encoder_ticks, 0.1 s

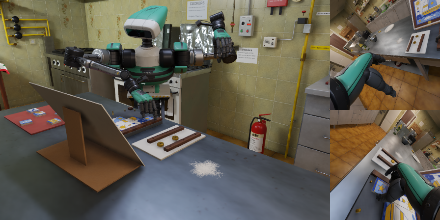R joints 112 37 -110 109 63 -35 46, 529 20 45, 12 13 -98, 71 68 18, 44, tips 14 6 124, 15 86 126, 7 43 73, -10 40 64, -22 40 56. L joints 104 99 -47 125 95 -88 29, 379 366 307, 16 0 -99, -99 0 -16, 96, tips 15 12 123, 21 -106 124, 4 -106 125, -13 -107 122, -28 -104 102. Torso joints 217. Base. Camera 1627 68 468, -94 2 -34, 3 100 -1
3320,2470,797,3287,2766,1648,2571,44,14,6,124,15,86,126,7,43,73,-10,40,64,-22,40,56,3228,3169,1513,3475,3134,1042,2379,96,15,12,123,21,-106,124,4,-106,125,-13,-107,122,-28,-104,102,217,0,0,2048

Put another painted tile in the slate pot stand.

3317,2470,799,3285,2763,1650,2572,43,15,8,124,15,87,126,7,44,74,-10,40,65,-22,40,58,3227,3170,1512,3474,3134,1043,2378,96,15,12,123,21,-106,124,4,-106,125,-13,-107,122,-28,-104,102,217,0,0,2048
